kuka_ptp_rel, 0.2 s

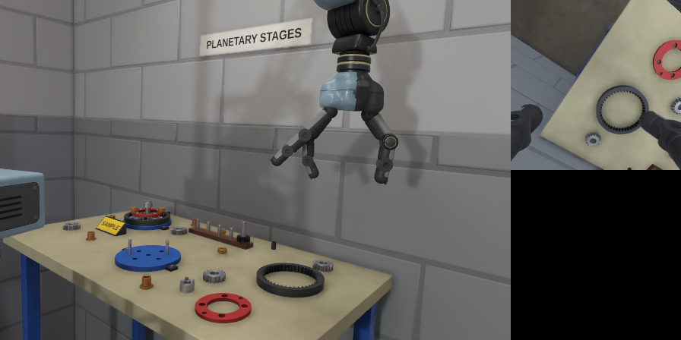R joints 70 30 26 100 -15 55 -140, 477 -509 279, -1 1 -100, -21 98 1, 100, tips 0 -67 176, 30 125 157, 0 56 178, -30 125 157. Torso joints 585. Base. Camera -239 -569 348, 94 31 -11, 32 -95 5

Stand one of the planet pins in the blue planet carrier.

PTP_REL {A1 -3.37, A2 0.72, A3 0.93, A4 0.81, A5 -0.90, A6 -0.57, A7 1.44}
GRIP(81.6)
SET_thumb({thumb_x 0.0, thumb_y 5.0, thumb_z 0.9})
SET_middle({middle_x 0.0, middle_y -7.6, middle_z 0.0})
